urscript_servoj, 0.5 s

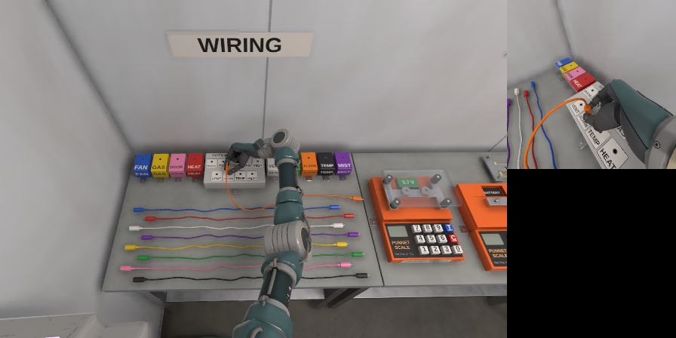R joints 57 19 -25 36 85 -83 -28, 659 -112 71, -42 54 -73, 79 61 0, 2, tips 17 35 124, 16 58 126, 7 46 62, -10 43 55, -22 42 51. Torso joints 688. Base. Camera 114 -176 910, 54 -2 -84, -2 -100 1
servoj([0.9948, 0.3336, -0.4384, 0.6271, 1.4899, -1.4401, -0.4971])
rq_move(250)
set_thumb([0.017, 0.035, 0.124])
set_index([0.016, 0.058, 0.126])
set_middle([0.007, 0.046, 0.062])
set_ring([-0.010, 0.043, 0.055])
set_little([-0.022, 0.042, 0.051])
set_torso([0.688])
set_base([0.000, 0.000, 0.0000])

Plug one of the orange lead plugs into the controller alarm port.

servoj([0.9834, 0.3356, -0.4354, 0.6270, 1.4909, -1.4365, -0.5076])
rq_move(255)
set_thumb([0.019, 0.066, 0.110])
set_index([0.022, 0.027, 0.110])
set_ring([-0.010, 0.044, 0.055])
set_base([0.000, 0.000, 0.0001])
